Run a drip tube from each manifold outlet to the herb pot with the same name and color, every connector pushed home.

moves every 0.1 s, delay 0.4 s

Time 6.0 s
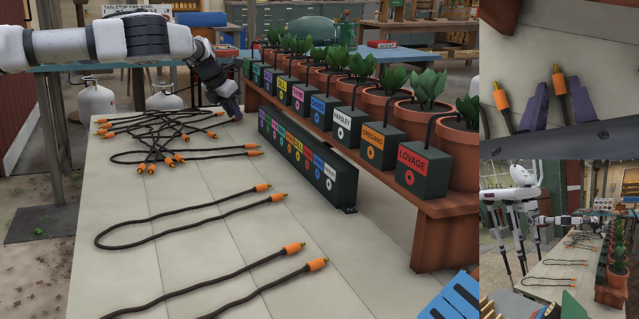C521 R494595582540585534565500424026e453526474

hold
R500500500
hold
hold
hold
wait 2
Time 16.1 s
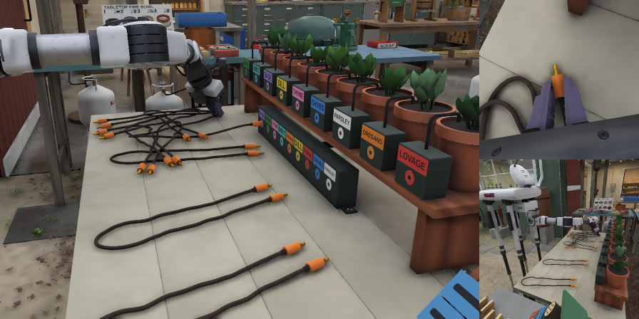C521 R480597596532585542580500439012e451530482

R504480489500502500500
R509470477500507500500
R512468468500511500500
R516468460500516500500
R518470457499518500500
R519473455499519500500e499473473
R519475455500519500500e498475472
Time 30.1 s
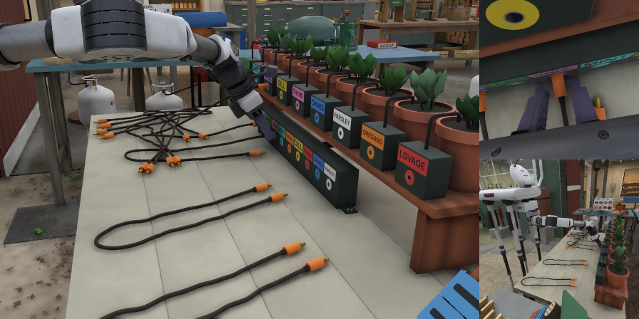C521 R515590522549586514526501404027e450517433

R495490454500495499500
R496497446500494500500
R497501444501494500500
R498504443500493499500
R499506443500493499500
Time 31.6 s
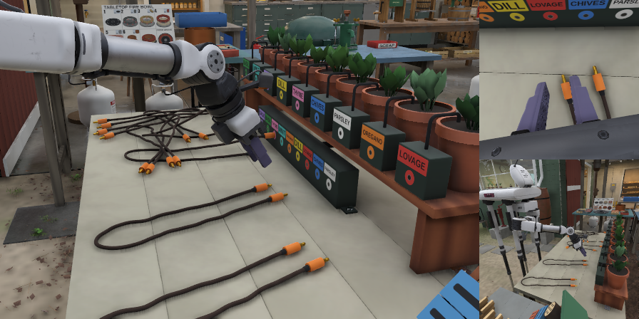C521 R509584455545585526551500414027e412517382

hold
hold
hold
R506508505
R512517509500500501500
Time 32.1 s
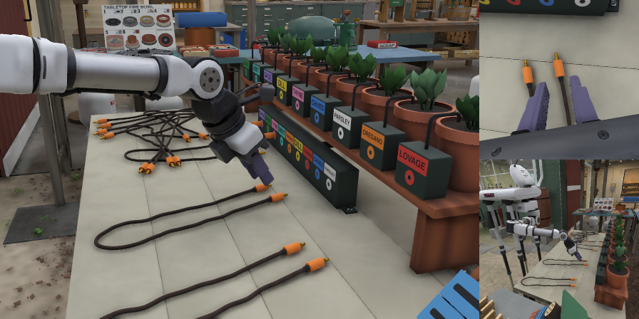C521 R509585444545585528554500416027e407520378

R515523510
R513522508
R509518506
R505515503
R502509501
hold
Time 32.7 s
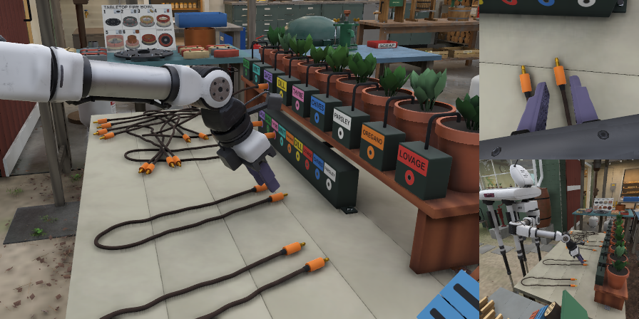C521 R513592447544585528554500416027e413524381

R500500500
R500500500500500500473
hold
hold
hold
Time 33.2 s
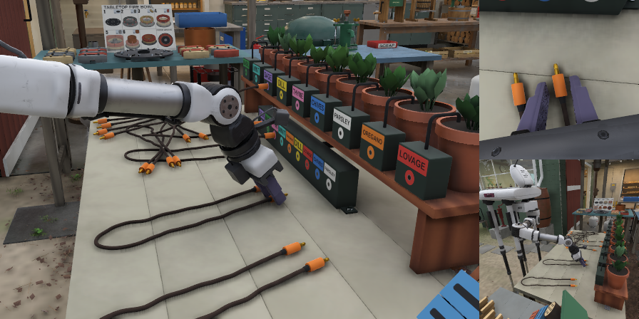C521 R515597448544585528554500416027e415526382

hold
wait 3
R502491497
R505481492
R511471483500503500500
R516467476500507500500
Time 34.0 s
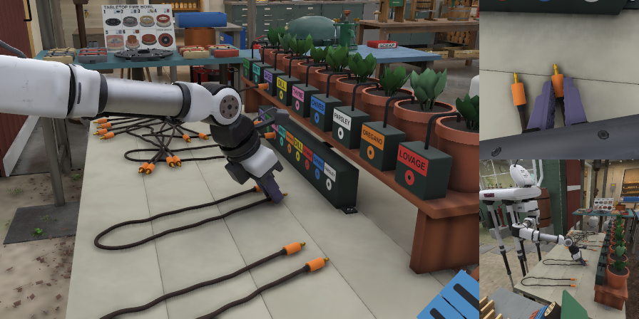C521 R515597448544585528554500416012e415526382

R521465470500510500500
R524466468500511500500
R526467466500511499500
R527469466500511499500
R529471469500511499500
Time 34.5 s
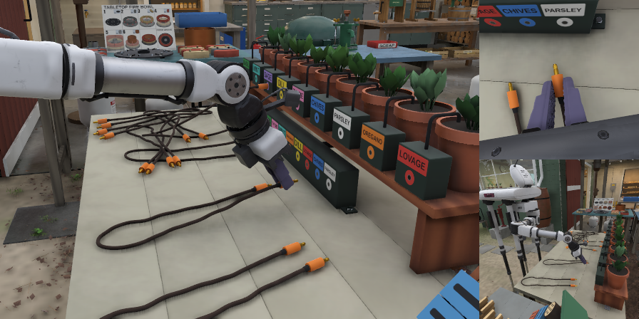C521 R521584439546585525547500412012e414520382

R529475474500509500500
R525481480500507500500
R518487486500505499500
R510493493
hold
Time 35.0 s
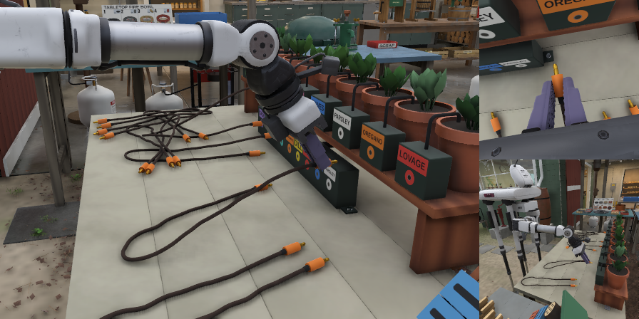C521 R534570425551585517531500405012e417516385

hold
hold
R503500502
R505501503500500501500
R506501503
R505501501
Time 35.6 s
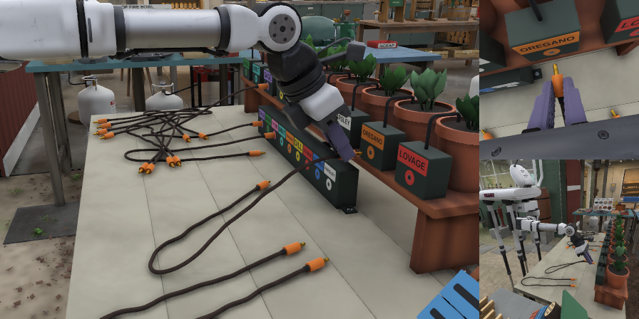C521 R540565420552584514526500403012e421515389

R506500501
R508500502
R510500503
R511500503
R510499504
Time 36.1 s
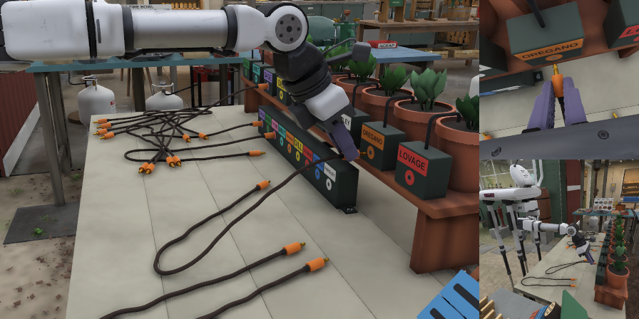C521 R543565421551585514526500403012e424515391

R512499504
R512500504
R513500504
hold
hold
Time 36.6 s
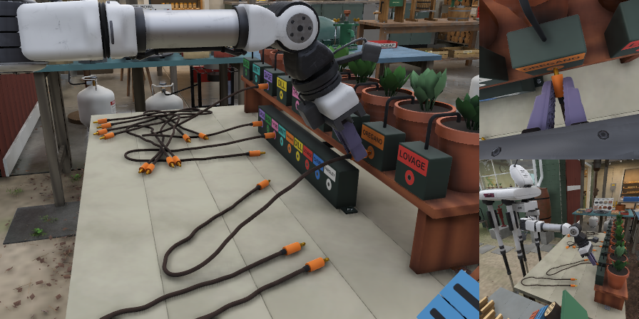C521 R546565422550586514526500403012e428516395

hold
R511500505
R512500506
hold
hold
R513499507
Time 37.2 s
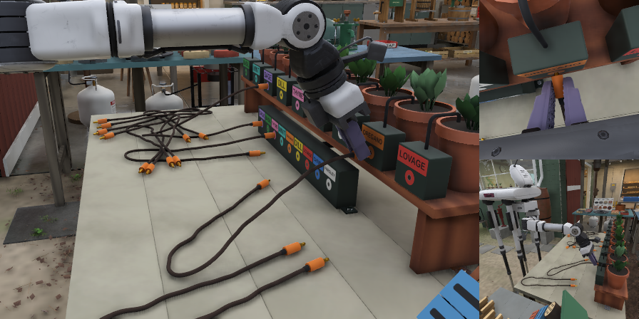C521 R547565422549586513526500403012e429516396

R514499507
hold
R514499507501500495500
hold
hold
R506500504501500497500
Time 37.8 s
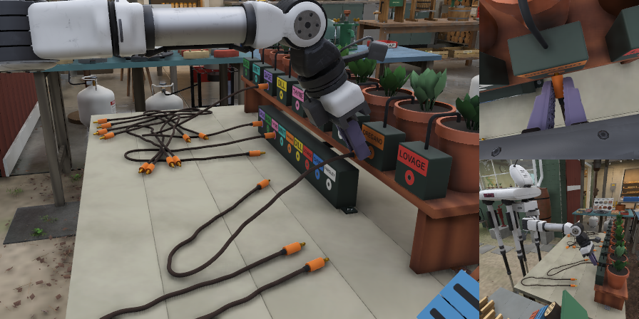C521 R547565422548587513526500403012e430516397

R501500502500500499500
R498500500
R497500500500500500500
R497500500
hold
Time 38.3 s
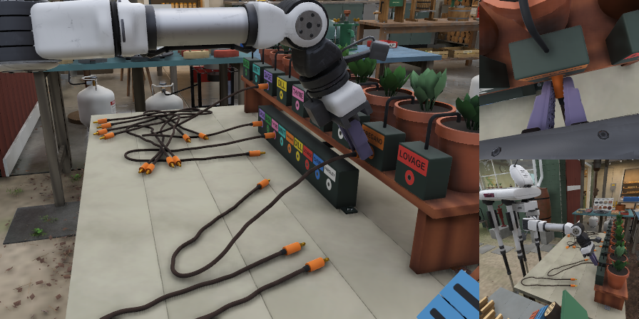C521 R548565422549586512525500403012e430516397

hold
R500499500500500500500
hold
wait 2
R499499499500500500515
hold
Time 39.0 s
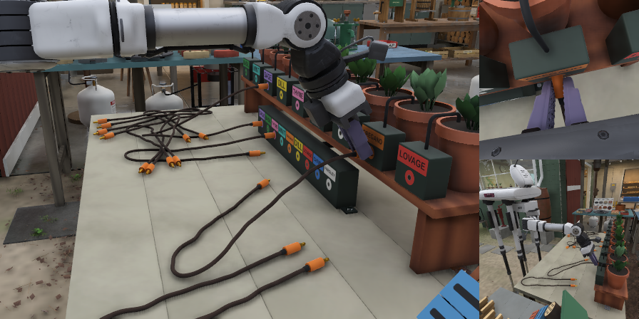C521 R548565422549586512525500403012e429516396

hold
hold
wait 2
R497497500
R491489499500500501500
R483483499500499501500
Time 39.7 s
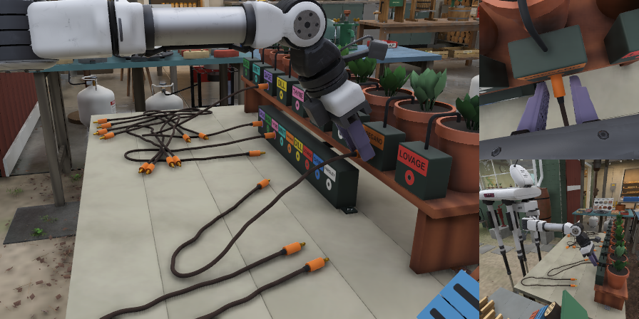C521 R547565422549586512525500403027e429516396

R476484503500496500500
R470493511500493500500
R466506520500488500500
R465515526501484499500
R467522528501482499500
R470524529501481500500
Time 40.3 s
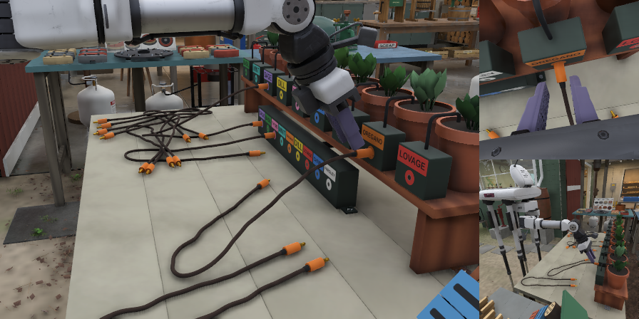C521 R540559423549586514528499404027e422511390

R472525530500481500500
R473525530501481500500
R474525530501481499500
R475526532501481499500
R474526533501482500500
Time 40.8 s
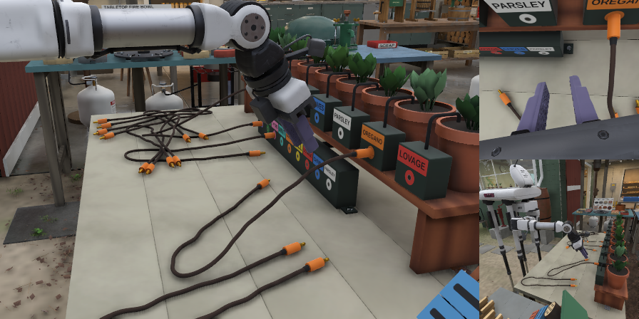C521 R523568436543586528554500416027e413517383

R476524530501484500500
R481519524500488500500
R487513516500493500500
R493506508500497500500
hold
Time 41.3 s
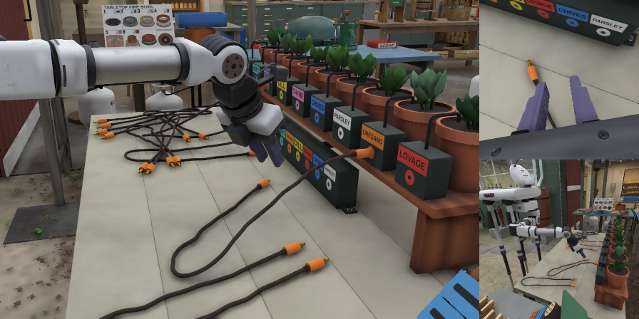C521 R510581451533585541578500437027e412527380

hold
hold
hold
hold
R501500501
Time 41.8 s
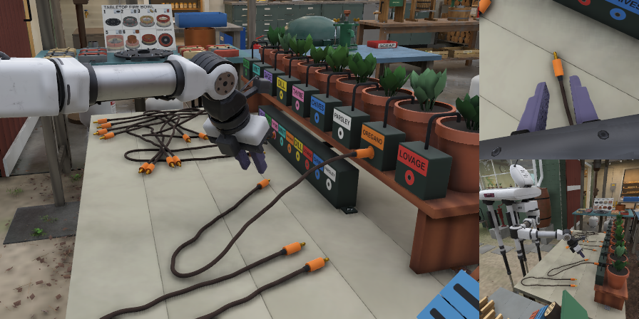C521 R505585457530585544583500444027e412529380

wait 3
R504509506500499500500
R508517513
R509523516499499501500
R508521514
R505519509
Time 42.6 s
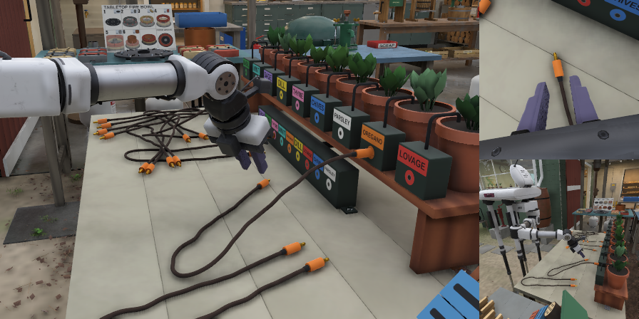C521 R505585457530585544583500444027e413530381

R503516505
R502509502
R501503501
R500500500
R500500500500500500473
